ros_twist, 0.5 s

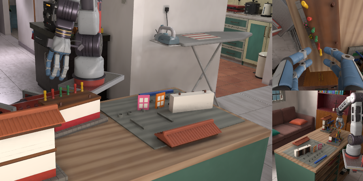R 412 -433 209, -13 -19 -97, 82 -57 0, 32, tips 19 -24 147, 18 24 147, -18 24 146, -18 -23 146. Base. Camera 1217 -1428 603, -39 86 -34, 90 43 5

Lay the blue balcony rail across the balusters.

twist: {linear: {x: 0.106, y: 0.197, z: -0.033}, angular: {x: 0.09, y: -0.07, z: -0.02}}
gripper: {position: 0.032}
thumb: {thumb_x: 0.000, thumb_y: 0.000, thumb_z: 0.000}
index: {index_x: 0.000, index_y: 0.000, index_z: 0.000}
middle: {middle_x: 0.000, middle_y: 0.000, middle_z: 0.000}
ring: {ring_x: 0.000, ring_y: 0.000, ring_z: 0.000}
cmd_vel: {linear: {x: 0.000, y: 0.000}, angular: {z: 0.000}}
